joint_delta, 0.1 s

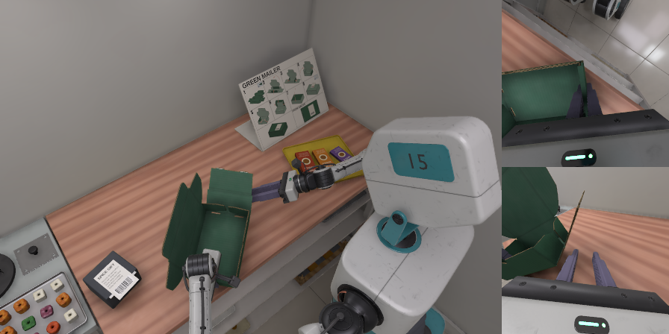R joints 64 42 -77 120 25 -44 -108, 545 2 89, 68 60 -41, 51 -80 -31, 36. L joints 77 75 -75 117 93 -77 73, 426 293 32, 16 -24 -96, -52 80 -29, 9. Torso joints 313. Base. Camera 2 571 1108, 47 -48 -74, -72 -69 0

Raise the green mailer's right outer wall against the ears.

R548434481404564515462500 L500502500501501502499491 B500500500
